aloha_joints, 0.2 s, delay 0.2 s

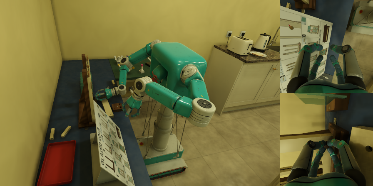R joints 50 32 -85 90 -31 -73 -25, 574 -142 813, 98 -1 -19, -13 71 -70, 8, tips 0 -11 123, 12 0 122, 0 11 123, -10 0 123. L joints 53 81 -44 128 84 -77 111, 414 300 980, 28 -16 -95, -61 -79 -5, 30, tips 0 22 124, 22 0 123, 0 -22 123, -22 0 123. Torso joints 435. Base. Camera 596 988 1585, -27 -79 -55, -96 28 7
[0.932, 1.420, -0.770, 2.230, 1.467, -1.346, 1.944, 0.24, 0.000, 0.022, 0.124, 0.022, 0.000, 0.123, 0.000, -0.022, 0.123, -0.022, 0.000, 0.123, 0.871, 0.553, -1.480, 1.578, -0.538, -1.270, -0.442, 0.07, 0.000, -0.011, 0.123, 0.012, 0.000, 0.122, 0.000, 0.011, 0.123, -0.010, 0.000, 0.123, 0.435, 0.000, 0.000, 0.000]

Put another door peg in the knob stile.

[0.933, 1.418, -0.770, 2.227, 1.466, -1.346, 1.942, 0.24, 0.000, 0.022, 0.124, 0.021, 0.000, 0.124, 0.000, -0.022, 0.123, -0.022, 0.000, 0.123, 0.874, 0.543, -1.477, 1.551, -0.537, -1.254, -0.436, 0.00, 0.000, -0.002, 0.118, -0.001, 0.000, 0.115, 0.000, -0.002, 0.116, 0.002, -0.001, 0.116, 0.435, 0.000, 0.000, 0.000]
